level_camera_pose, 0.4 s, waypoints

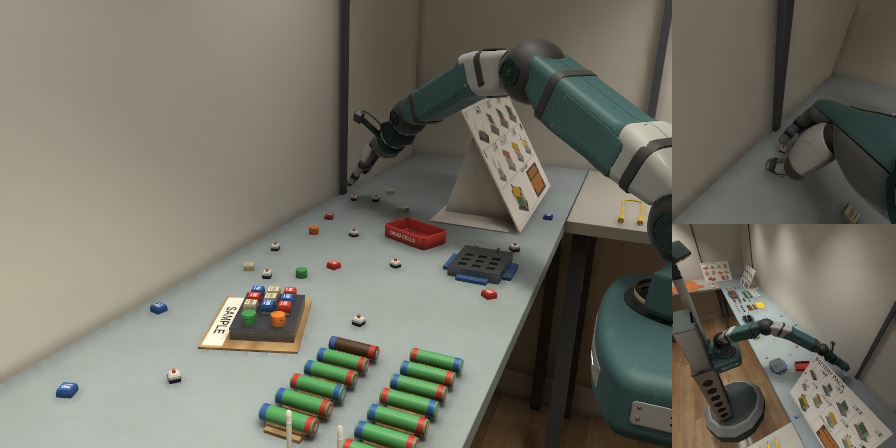R 44 360 1428, -56 82 10, 19 1 98, 16, tips 15 25 125, 15 69 126, 6 43 74. Base. Camera 426, 0 31 95, 100 -1 0
R511590607444582510519501598016t500500500i500500500m500500500 B500500500

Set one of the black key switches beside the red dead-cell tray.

R512600618445582512521500598016
